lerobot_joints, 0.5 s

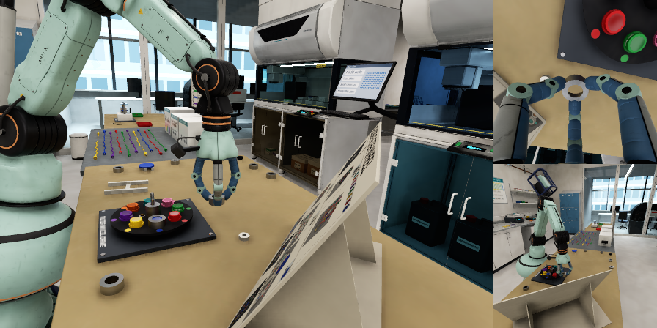R joints 56 18 105 10 51 -120, 257 -386 85, 1 -1 -100, 53 85 0, 28, tips 0 -22 146, 20 12 146, -18 10 146. Torso joints 232. Base. Camera -86 -878 328, 63 73 -27, 76 -65 4
{"j1.pos": 55.7, "j2.pos": 18.2, "j3.pos": 104.9, "j4.pos": 10.5, "j5.pos": 51.0, "j6.pos": -119.9, "grip.pos": 20, "thumb_x.pos": 0.0, "thumb_y.pos": -22.1, "thumb_z.pos": 146.0, "index_x.pos": 19.7, "index_y.pos": 12.0, "index_z.pos": 145.8, "middle_x.pos": -18.4, "middle_y.pos": 10.4, "middle_z.pos": 145.6, "t1.pos": 232.1, "forward.pos": 0.0, "left.pos": 0.0, "turn_left.pos": 0.0}

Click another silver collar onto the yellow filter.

{"j1.pos": 64.7, "j2.pos": 6.5, "j3.pos": 123.0, "j4.pos": 12.1, "j5.pos": 46.7, "j6.pos": -137.3, "grip.pos": 9, "thumb_x.pos": 0.0, "thumb_y.pos": 7.8, "thumb_z.pos": 128.0, "index_x.pos": -14.3, "index_y.pos": -10.0, "index_z.pos": 118.8, "middle_x.pos": 16.5, "middle_y.pos": -9.6, "middle_z.pos": 118.7, "t1.pos": 232.1, "forward.pos": 0.0, "left.pos": 0.0, "turn_left.pos": 0.0}
